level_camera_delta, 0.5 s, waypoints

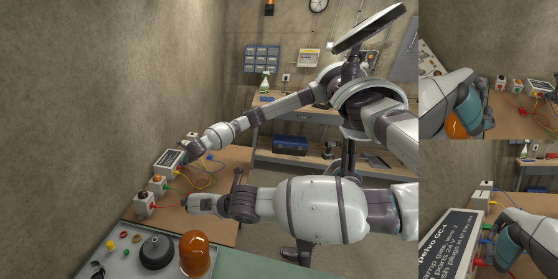R -160 764 1056, -51 85 8, 37 14 92, 0, tips 23 43 133, 27 69 136, 9 56 79. L -35 571 548, -5 76 65, 100 0 9, 12, tips 24 -36 133, 26 -81 136, 9 -55 93. Base. Camera 803, 0 49 87, 100 1 0

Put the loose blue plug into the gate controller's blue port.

R499502504500498499500t502514493i503486492m500499499 L497502501500500500501t500500500m500500500 B501500500
